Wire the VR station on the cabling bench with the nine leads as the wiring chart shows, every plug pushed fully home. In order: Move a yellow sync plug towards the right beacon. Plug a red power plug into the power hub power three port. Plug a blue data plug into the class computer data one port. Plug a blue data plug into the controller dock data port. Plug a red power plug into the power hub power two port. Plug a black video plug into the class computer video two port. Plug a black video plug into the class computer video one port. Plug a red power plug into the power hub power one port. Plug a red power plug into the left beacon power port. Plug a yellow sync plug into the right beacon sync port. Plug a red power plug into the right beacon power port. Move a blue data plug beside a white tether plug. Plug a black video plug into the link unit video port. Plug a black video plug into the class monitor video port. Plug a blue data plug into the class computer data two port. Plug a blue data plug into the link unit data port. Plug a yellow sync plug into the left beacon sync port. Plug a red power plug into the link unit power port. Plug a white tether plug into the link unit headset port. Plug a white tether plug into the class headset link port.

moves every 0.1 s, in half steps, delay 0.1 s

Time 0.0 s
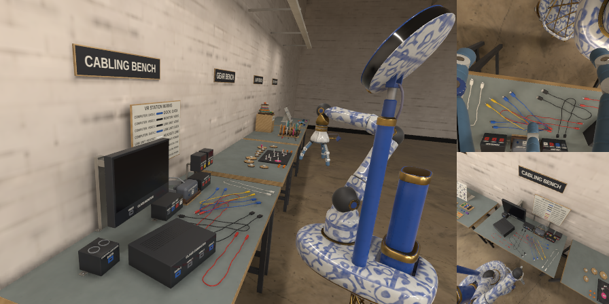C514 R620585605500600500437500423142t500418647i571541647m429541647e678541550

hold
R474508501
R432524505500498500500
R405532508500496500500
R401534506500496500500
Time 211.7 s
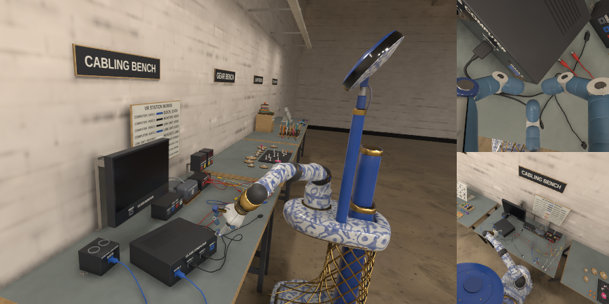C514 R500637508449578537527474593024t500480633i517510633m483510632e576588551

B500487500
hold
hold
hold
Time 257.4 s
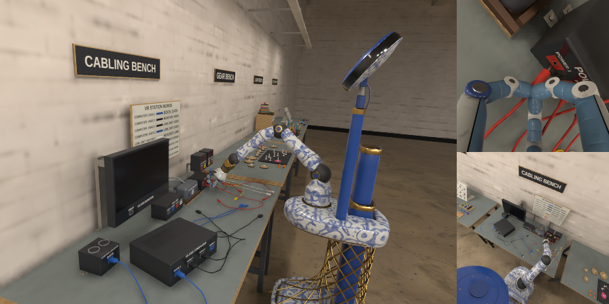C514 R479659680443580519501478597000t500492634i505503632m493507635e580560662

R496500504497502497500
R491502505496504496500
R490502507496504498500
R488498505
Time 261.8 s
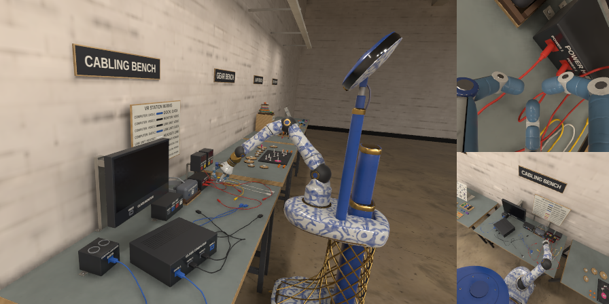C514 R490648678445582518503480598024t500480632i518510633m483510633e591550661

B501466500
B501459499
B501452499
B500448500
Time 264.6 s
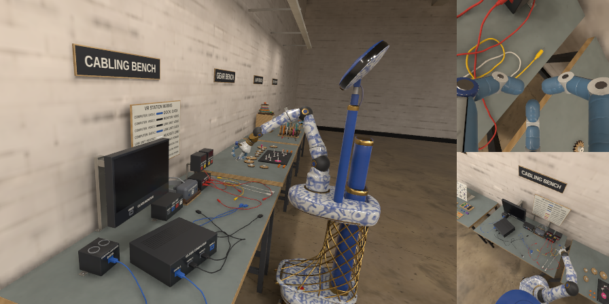C514 R520625727445582518503480598024t500480632i518510633m483510633e627537709

hold
hold
R500500503501498499500
R500504508505496493500
R501506516506492489500e488506505
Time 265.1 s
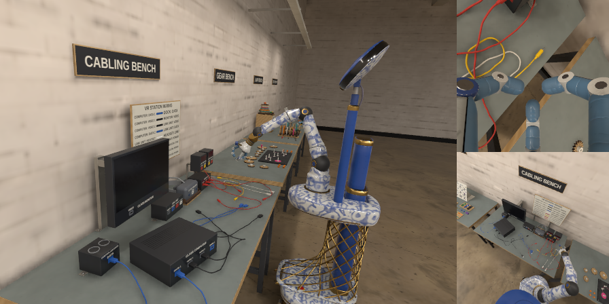C514 R520625727446582518502479598024t500480632i518510633m483510633e627537709

R500510518508488485500e484508503
R502512520510484481500e480510507
R503516521510478478500e475514509
R504518523509472474500e473516508
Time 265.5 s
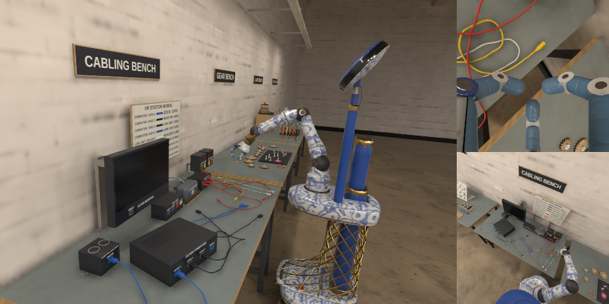C514 R520627732455587519488473596025t500480632i518510633m483510633e624539711

R506520519507468469500e467520508
R506522513506462468500e461522508
R507522505502454466500e457524503
R506520497498446467500e453528502
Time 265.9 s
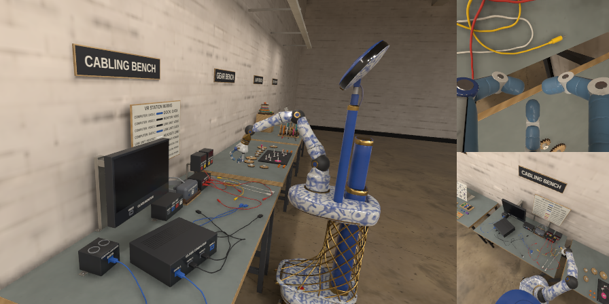C514 R522632735471595513457475587025t500480632i518510633m483510633e617543713

R505518488493440468500e450530499
R503514479487434471500e448532496
R499510469483430475500e447534491
R496506460478426479500e447536489
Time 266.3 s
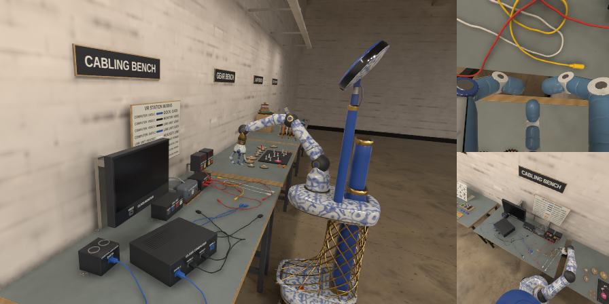C514 R524636731491600497418494557025t500480632i518510633m483510633e606550712

R495498453475422485500e448536484
R493492447472420490500e450536480
R492488443470420497500e452536479
R490484441469422501500e455536476
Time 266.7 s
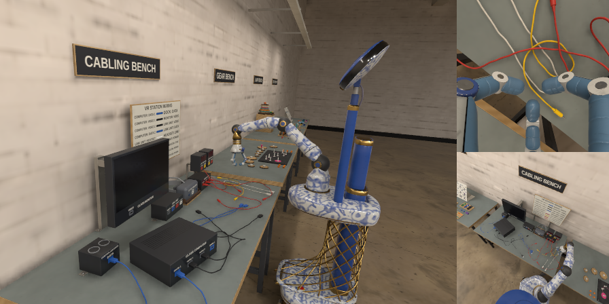C514 R523635719509597478400509500025t500480632i518510633m483510633e595557709

R489480440469426504500e458536474
R489478440467428508500e460534474
R492478443468432510500e467532473
R496480447472438511500e470528476
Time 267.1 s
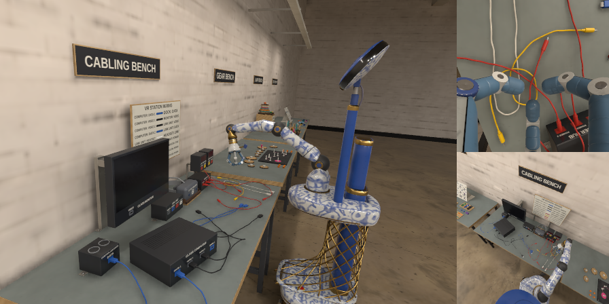C514 R521630706521591464416498446025t500480632i518510633m483510633e586564703

R497480452475446511500e476522479
R498482459477454510500e478522482
R499484466480462507500e482520483
R500488473486472505500e486516488
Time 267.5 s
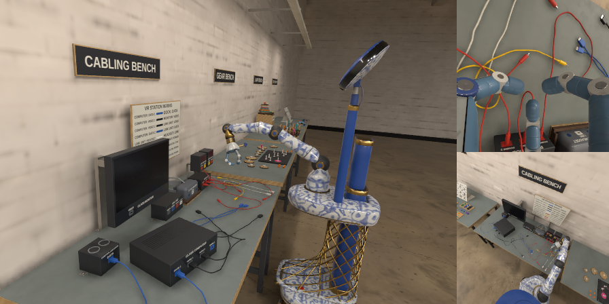C514 R521626696529586458444479419025t500480632i518510633m483510633e581569698

R500492482490482504500e495510491
R500498492494490503500
hold
hold
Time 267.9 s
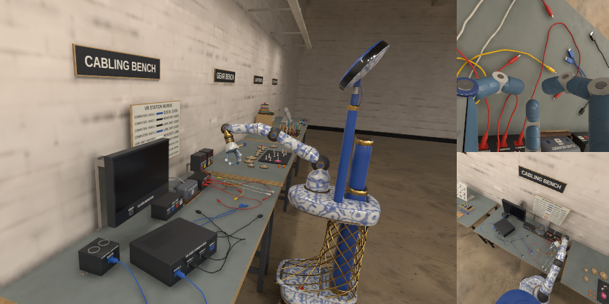C514 R521625692533584456456473415025t500480632i518510633m483510633e579572696

R500520500
R499542501
R498560504
R497574505
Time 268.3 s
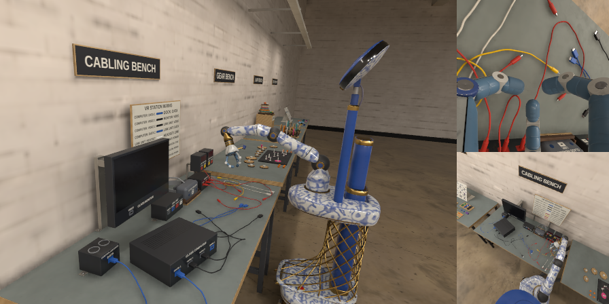C514 R521633693533584456455473415025t500480632i518510633m483510633e578573696

R497580505
R497578503
R500570500
R501560499
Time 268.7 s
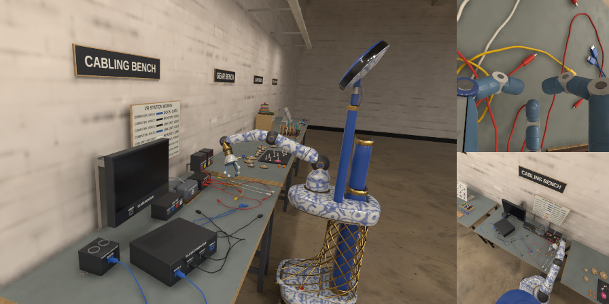C514 R520648693533583456455473415025t500480632i518510633m483510633e576578697

R504544496
R505528493
R503514495
R501504499
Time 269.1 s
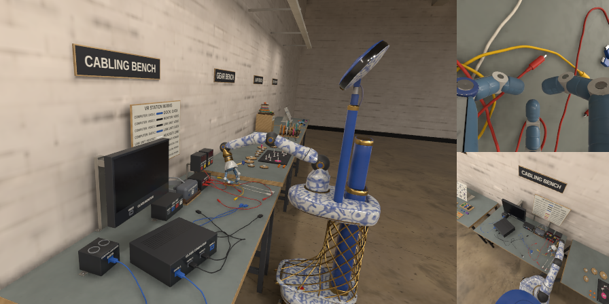C514 R521657692533584456455473415025t500480632i518510633m483510633e575580697

hold
hold
R510510491
R519522483500502500500
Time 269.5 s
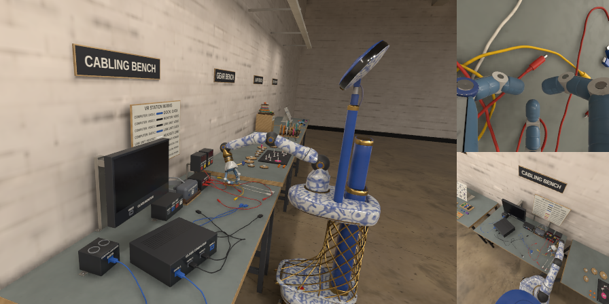C514 R521657692532584456455473415025t500480632i518510633m483510633e575580697

R522526477
R522530477500502500500
R516526485
R507522496
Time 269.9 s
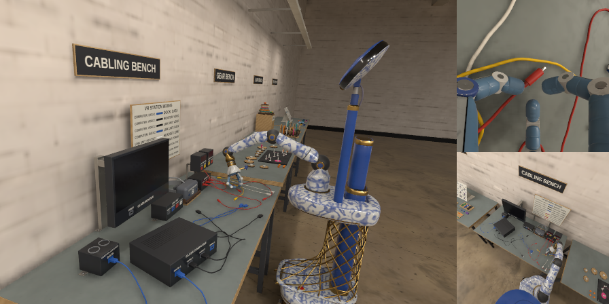C514 R526664687532584456454473416025t500480632i518510633m483510633e577576696

R500520500
R500518500
R500514500
R500510500
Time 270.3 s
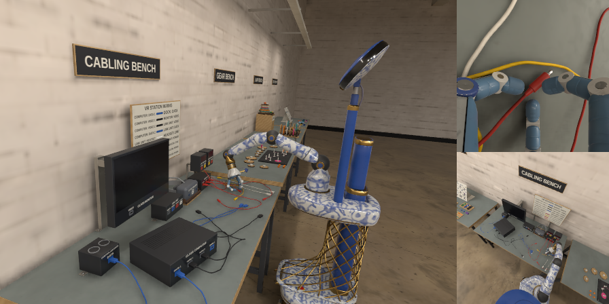C514 R527668687532584456454473416024t500480632i518510633m483510632e576577696

Rt500500501
hold
hold
R499504499t500505501i496497500m503496500
R500502497
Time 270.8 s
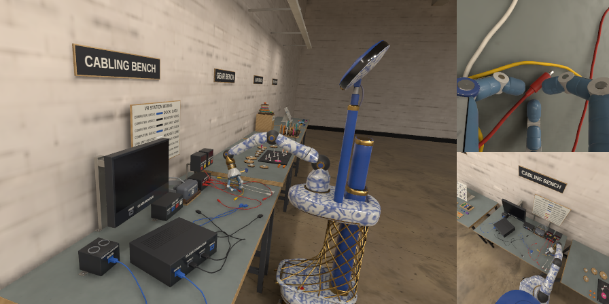C514 R526668687532584456454474415022t500482632i517510633m484511632e576577696

Ri495497500m504497500
R501500499t500504500i495497500m504497500
Rt500504500i495497500m504497500
Rt500504500i499500500m504497500
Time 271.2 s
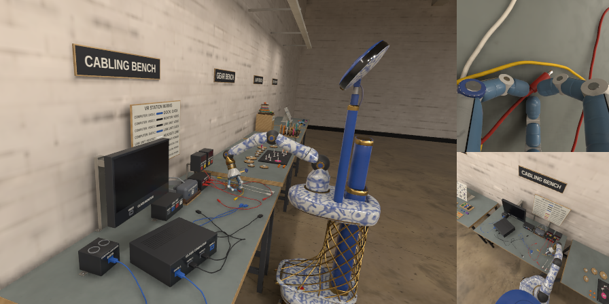C514 R526668687532584456454473415011t500487633i512507633m488507633e576577696

Rt500499500m504497500
Ri501500499m504498500
R500494500t500502498i497498498m501499498
R500486500t500505497i494496496m503498496
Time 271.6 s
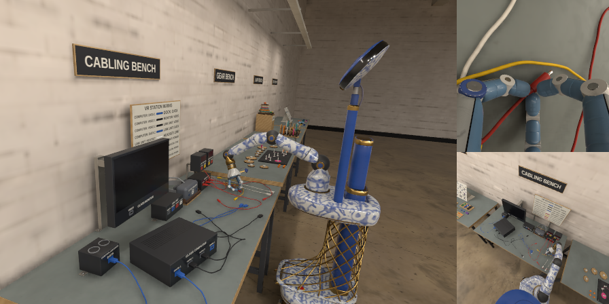C514 R526668687532584456454473416008t500487633i512507633m492505633e576577696

R500478500t500505498i495497497m502499497
R501474501t500503499i497498499
R501474501t500503498m504497497
R500476500t500504498i497498499
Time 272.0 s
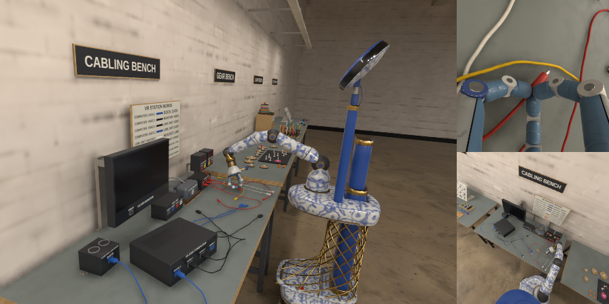C514 R527662687532584456454473416004t500490632i508505631m491506632e577574696

R500486500
hold
R500500500t500504498m505496497
hold
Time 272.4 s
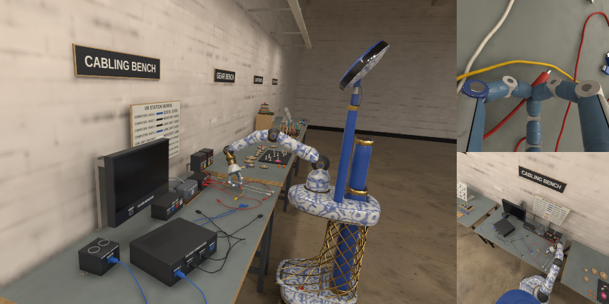C514 R527661687532584456454473416002t500490632i506504630m492506632e578573696

R500496500500502500500t500505497i497498498m507495495
R500482500500506500500t500509494i492495494m512492490
R499466499500510500500
R495464497500522500500t500510493i491495493m513491489e513474494
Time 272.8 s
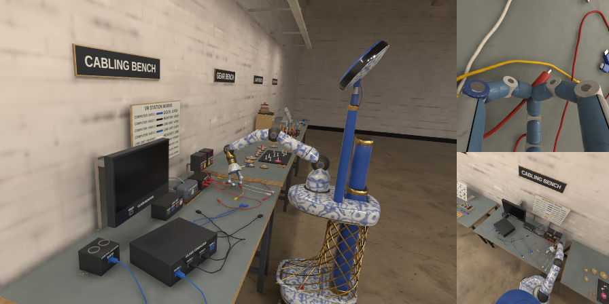C514 R526658687531584455451473417001t500491632i505503630m492506633e578572696

R490472495499532499500t500511493
R486476494499536499500t500511492i490494492m514490488
R485478492499536499500t500512492m515489487
R484482491497536500500t500512491i489493491m516489486
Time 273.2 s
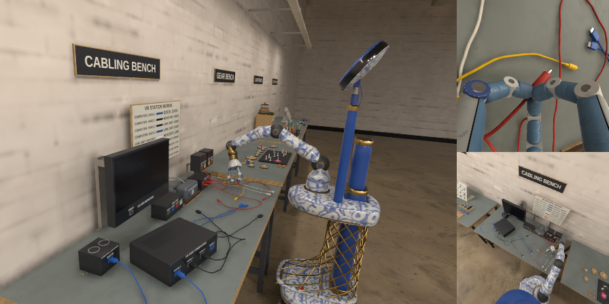C514 R523651685518583448430473433001t500491633i505504630m492507633e582565695

R482482492497536500500t500513490i488492490m516488485
R482482492499536499500i487492489m517488484
R481482490499538499500t500514489i486492488m518487483
R482484489497538500500
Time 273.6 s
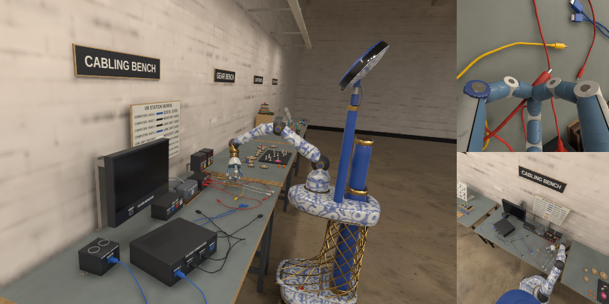C514 R519648683505583444416473453001t500492633i505503630m492507633e585561695

R482484489499536501500t500515488i485491487m519487482
R481482490499536501500i485491486m520486481
R479484489497536500500t500516487i484490485m520486480
R481484488497536500500m521486479
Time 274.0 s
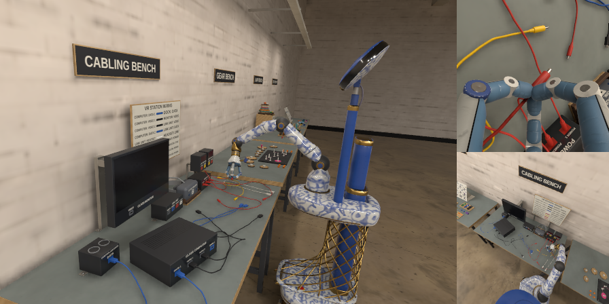C514 R514644681489582443406473478000t500491633i505503630m492506634e589556693

R482482489499536501500t500517486i483490484m521486478
R482482489499538501500
R481484490499538501500t500518485i482489482m522485476
R481484488500536500500m523485476
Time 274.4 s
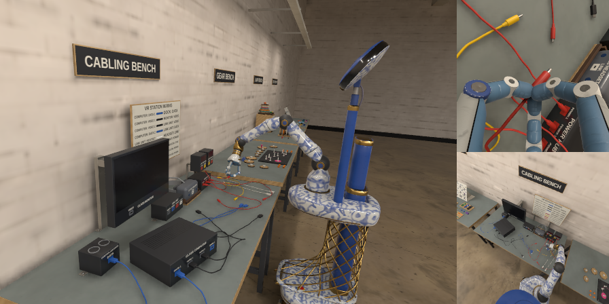C514 R510641678473581448404473506000t500492633i505503630m492507634e593550690

R481484488500536500500t500519484i481489481m523484475
R481484488499536501500i480488480m524484474
R479482489499536501500t500520483i480488479m524484473
R481484488499536501500t500520482m525483472
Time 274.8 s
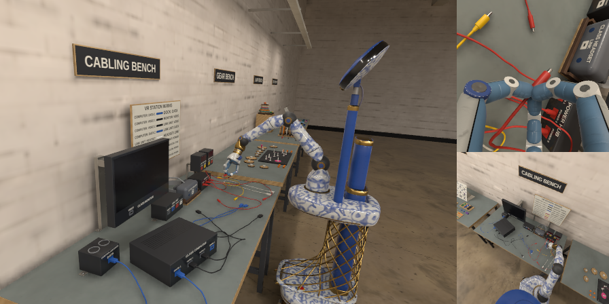C514 R505638676460580456409473532000t500492633i505503630m493507634e597546685

R481484488499538501500t500521482i479487478m525483471
R481484488499538501500t500521481i478487477m526483470
R480482486499536501500i478487476m526482469
R478482487500536503500t500522480i477486475m527482468
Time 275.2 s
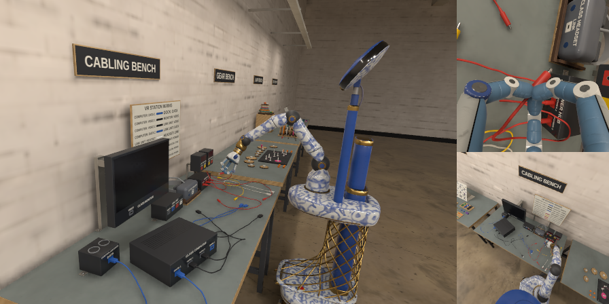C514 R500634673449580468422473557000t500492633i505504630m493507634e600542680

R481484488500536503500t500521481i478487477m526483470
R481484488500536503500t500519484i481488481m523484475
R480484486500536500500t500521482i479487478m525483471
R478484487500538500500t500522479i477486474m527482467
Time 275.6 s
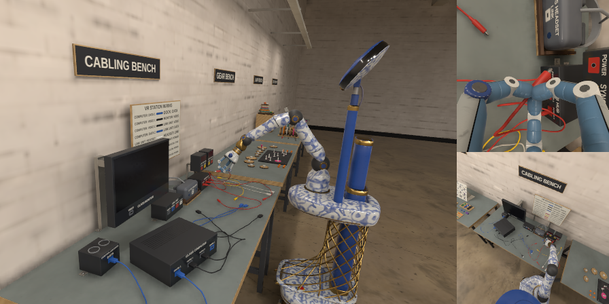C514 R495630671441579484444473578000t500492634i505504630m493507634e602541669

R478484487500538503500t500523478i476485472m528481465
R477486489500538503500
R475490493501538501500e487524417
R472496496501538501500e483534416
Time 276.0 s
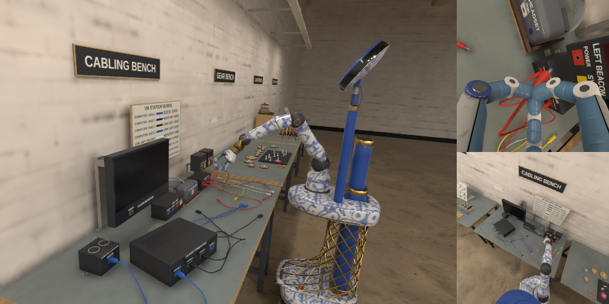C514 R490627669438578499465473590000t500492634i505504630m493507634e602542659

R472500498501536501500e482542423
R476504503501532501500
R478504506501528501500
R480506507501520501500
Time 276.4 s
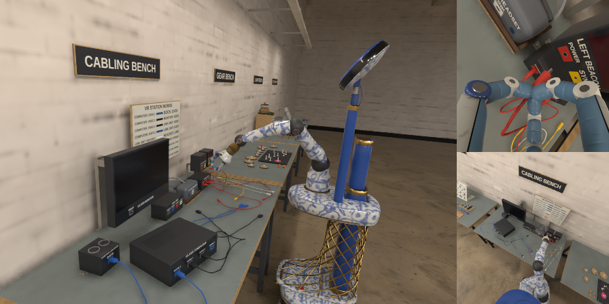C514 R484627670439578515489473596000t500492634i505504630m493507634e597550643

R480506507501510501500t500522480i477486475m527482468
R487504504501504501500t500519483i481488480m524484474
Rt500518485i482489483m522485477
hold
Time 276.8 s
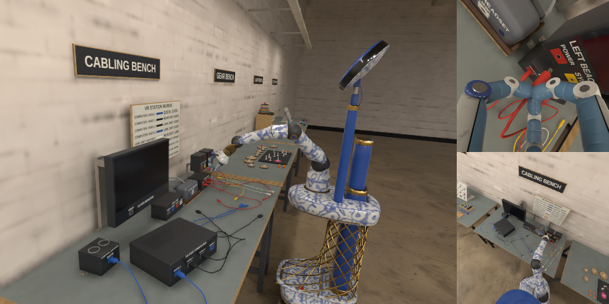C514 R481628671440577520497472596000t500492634i505504631m493507634e594556639

R501500501
hold
hold
R492502500496502496500
R482504500493504493500
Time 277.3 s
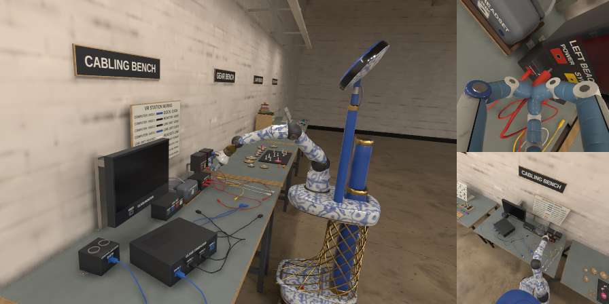C514 R481628671440578520497473596000t500492634i505504631m493507634e594556638

R480504505495504494500
R486500505
hold
R499498501
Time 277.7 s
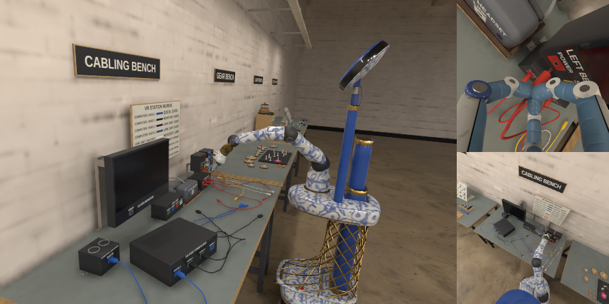C514 R477629671443580519498476597000t500492634i505504631m493507634e590560640

hold
hold
R496500501
R489498502
R487498504
